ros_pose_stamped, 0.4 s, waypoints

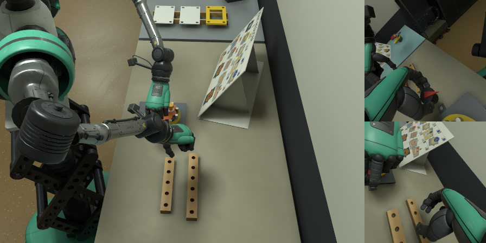R 359 -299 129, 3 1 -100, 94 35 3, 30, tips 15 24 124, 23 69 125, 6 70 125, -10 40 66, -22 39 60. L 327 -128 106, 0 -4 -100, 47 88 -3, 32, tips 15 -24 124, 24 -70 125, 6 -72 125, -10 -41 57, -22 -42 51. Base. Camera 141 -1041 1051, 21 67 -72, 95 -30 0
right_pose: {position: {x: 0.3593, y: -0.2987, z: 0.1292}, orientation: {x: 0.570, y: 0.821, z: 0.011, w: 0.008}}
right_gripper: {position: 0.0301}
right_thumb: {thumb_x: 0.0146, thumb_y: 0.0240, thumb_z: 0.1241}
right_index: {index_x: 0.0233, index_y: 0.0687, index_z: 0.1249}
right_middle: {middle_x: 0.0061, middle_y: 0.0695, middle_z: 0.1252}
right_ring: {ring_x: -0.0103, ring_y: 0.0397, ring_z: 0.0656}
right_little: {little_x: -0.0217, little_y: 0.0388, little_z: 0.0598}
left_pose: {position: {x: 0.3273, y: -0.1277, z: 0.1059}, orientation: {x: 0.241, y: 0.970, z: -0.019, w: 0.002}}
left_gripper: {position: 0.0320}
left_thumb: {thumb_x: 0.0152, thumb_y: -0.0239, thumb_z: 0.1239}
left_index: {index_x: 0.0237, index_y: -0.0703, index_z: 0.1255}
left_middle: {middle_x: 0.0059, middle_y: -0.0715, middle_z: 0.1247}
left_ring: {ring_x: -0.0102, ring_y: -0.0414, ring_z: 0.0566}
left_little: {little_x: -0.0218, little_y: -0.0417, little_z: 0.0514}
base: {forward: 0.0000, left: 0.0000, turn_left: 0.000}

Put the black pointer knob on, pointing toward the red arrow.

right_pose: {position: {x: 0.3593, y: -0.2992, z: 0.1288}, orientation: {x: 0.574, y: 0.819, z: 0.010, w: 0.008}}
right_gripper: {position: 0.0298}
right_thumb: {thumb_x: 0.0147, thumb_y: 0.0238, thumb_z: 0.1241}
right_index: {index_x: 0.0243, index_y: 0.0678, index_z: 0.1248}
right_middle: {middle_x: 0.0060, middle_y: 0.0680, middle_z: 0.1253}
right_ring: {ring_x: -0.0099, ring_y: 0.0399, ring_z: 0.0652}
right_little: {little_x: -0.0211, little_y: 0.0396, little_z: 0.0593}
left_pose: {position: {x: 0.3800, y: -0.0581, z: 0.1363}, orientation: {x: 0.063, y: 0.998, z: -0.020, w: 0.002}}
left_gripper: {position: 0.0178}
left_thumb: {thumb_x: 0.0171, thumb_y: -0.0438, thumb_z: 0.1185}
left_index: {index_x: 0.0221, index_y: -0.0597, index_z: 0.1232}
left_middle: {middle_x: 0.0059, middle_y: -0.0627, middle_z: 0.1220}
left_ring: {ring_x: -0.0101, ring_y: -0.0433, ring_z: 0.0556}
left_little: {little_x: -0.0212, little_y: -0.0409, little_z: 0.0521}
base: {forward: -0.0001, left: 0.0000, turn_left: 0.000}
